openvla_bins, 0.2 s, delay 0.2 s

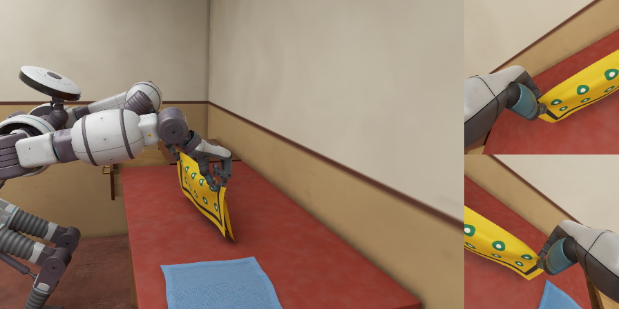R -42 96 1123, 11 94 33, 90 -24 37, 0, tips 21 50 152, 25 69 153, 9 56 79. L -206 5 1435, 11 94 31, -90 23 -38, 0, tips 22 -50 152, 25 -69 154, 9 -56 79. Base. Camera 1379, 4 -96 -26

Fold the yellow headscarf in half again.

111 117 121 128 120 126 0 128 128 128 128 128 128 128 128 128 100 118 116 128 120 126 0 128 128 128 128 128 128 128 128 128 128 128 128
